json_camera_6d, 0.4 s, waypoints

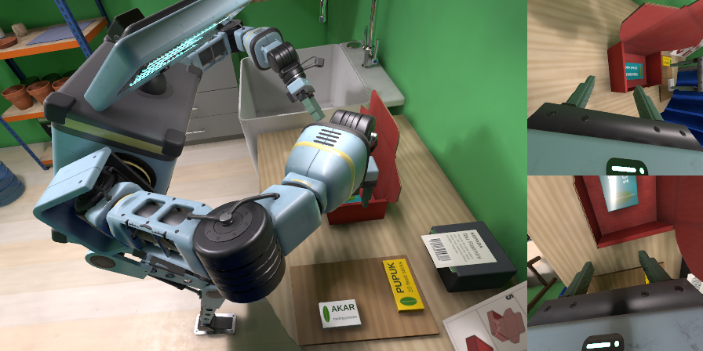R 188 65 689, 13 70 70, 99 -11 -8, 80. L 167 -180 901, 54 84 4, -33 26 -91, 70. Base. Camera 1460, -14 -71 -69
{"right": {"position": [0.188, 0.065, 0.689], "rotation": [-0.015, -0.706, 0.709, 0.991, -0.106, -0.085], "gripper": 0.080}, "left": {"position": [0.167, -0.180, 0.901], "rotation": [0.775, -0.475, -0.417, -0.331, 0.257, -0.908], "gripper": 0.070}, "base": [0.000, 0.000, 0.000]}

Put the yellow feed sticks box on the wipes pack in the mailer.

{"right": {"position": [0.253, 0.145, 0.597], "rotation": [-0.026, -0.703, 0.710, 0.991, -0.112, -0.075], "gripper": 0.077}, "left": {"position": [0.167, -0.179, 0.901], "rotation": [0.776, -0.474, -0.416, -0.329, 0.258, -0.908], "gripper": 0.070}, "base": [0.000, 0.000, 0.000]}
